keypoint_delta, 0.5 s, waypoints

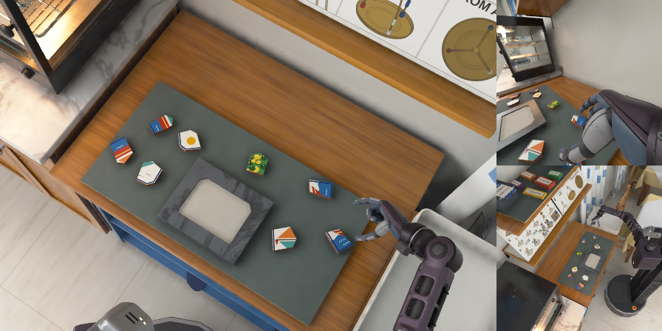R 275 1237 365, -74 67 3, 1 -4 100, 45, tips 13 0 104, 13 79 105, 6 37 62, -8 33 56, -18 33 50. Base. Camera 1402, 2 93 37, 100 -3 0

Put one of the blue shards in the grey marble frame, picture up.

R478579520586545457542550441t500501501i499500500r500500500l501500500 B500500500
